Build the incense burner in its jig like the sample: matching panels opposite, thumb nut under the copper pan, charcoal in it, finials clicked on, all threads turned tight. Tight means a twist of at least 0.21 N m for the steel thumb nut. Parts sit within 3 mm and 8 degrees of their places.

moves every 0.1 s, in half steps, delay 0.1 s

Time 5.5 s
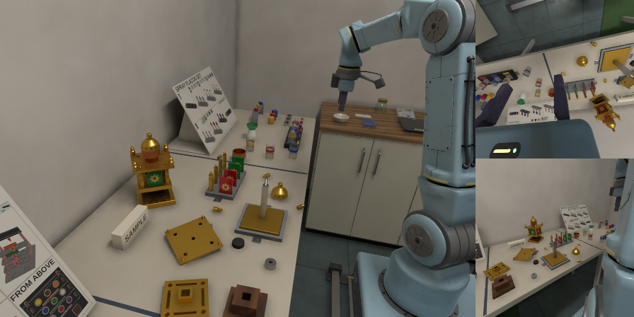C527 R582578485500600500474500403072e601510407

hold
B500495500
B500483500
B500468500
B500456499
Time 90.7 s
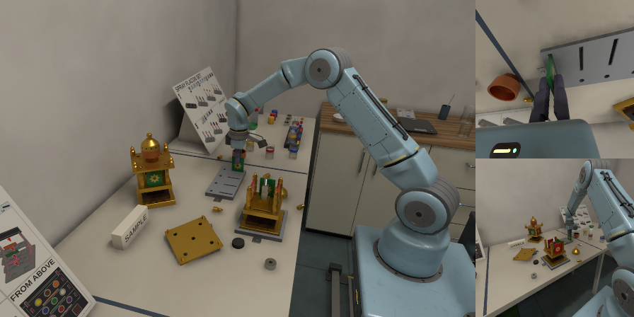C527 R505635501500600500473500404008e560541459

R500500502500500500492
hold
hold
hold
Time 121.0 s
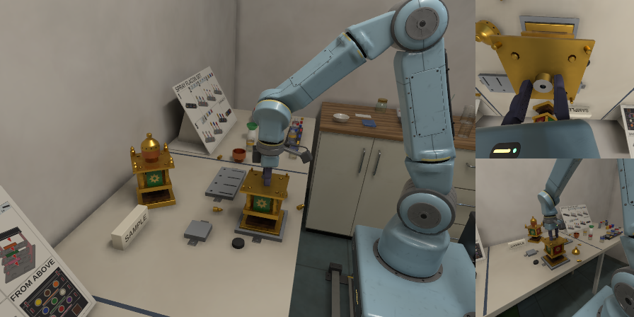C527 R524612429499600502510502400036e589511422

R511500506500404500500
R509498509500404500500
R509500511500404500500
R509500511500404500500
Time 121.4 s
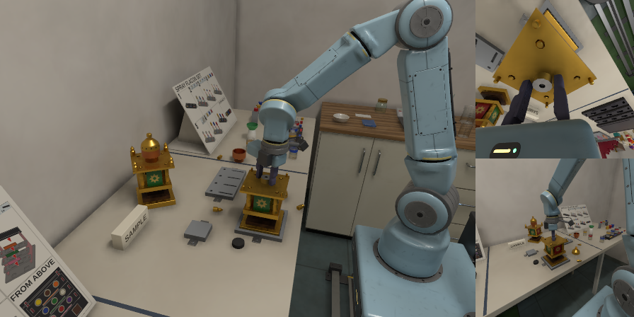C527 R526612430498600501574502433036e591511424

R504500513500406500500
R502500512500404500500
R498500512500404500500
R494500511500412500496
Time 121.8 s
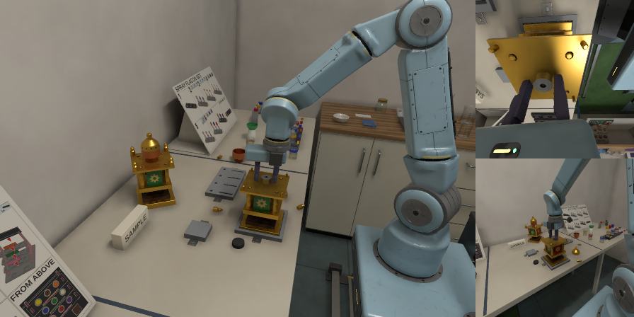C527 R528612433498600500600502501036e593511427

R493500507500446500500
R494500501500482500480
hold
hold
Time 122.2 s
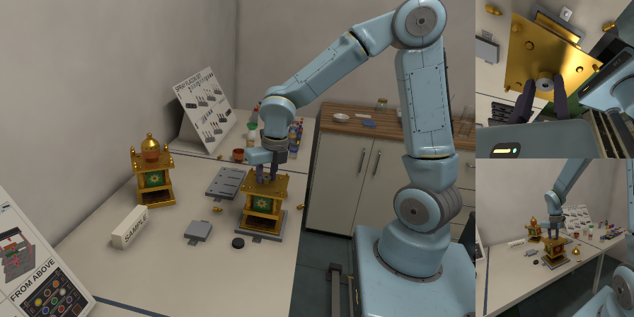C527 R526612435498600500591502542026e593512430

hold
hold
hold
R501500494500542500500
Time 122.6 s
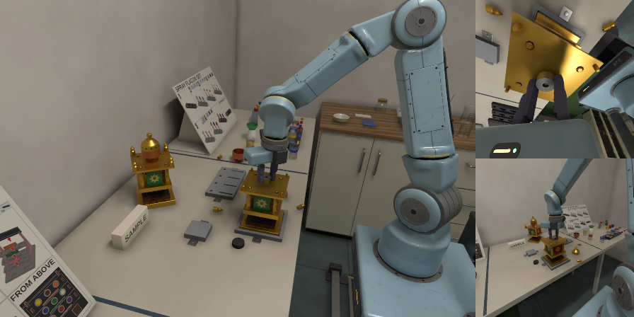C527 R526612435498600500591502541025e593512430

R501500490500586500500
R500502488500600500500
R499502490500598502500
R497502490500596502500
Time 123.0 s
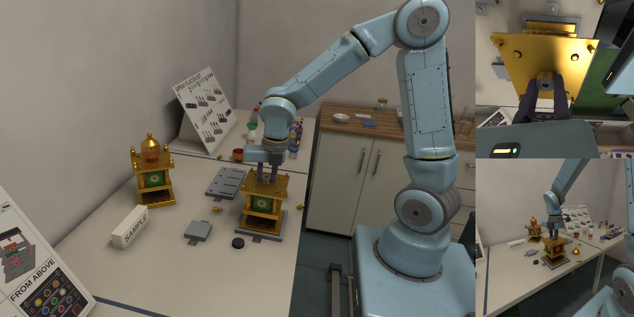C527 R527612433498600501600502492025e592511427

R495502491500598500500
R495502491500596500500
R493502493500598500500e493502495
R493502495500596500500e492502497
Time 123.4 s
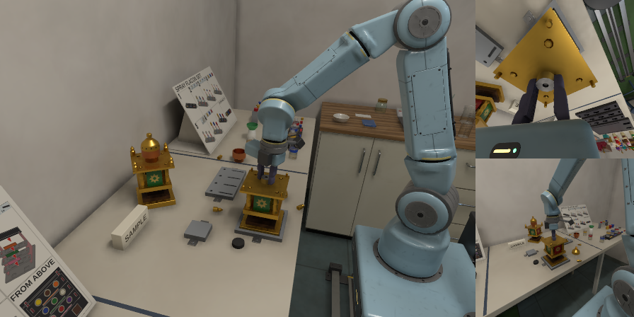C527 R525612431499600502568502427025e590511423

R492502497500598500500
R492502497500600500500
R492502499500604500500
R492502501500606500500
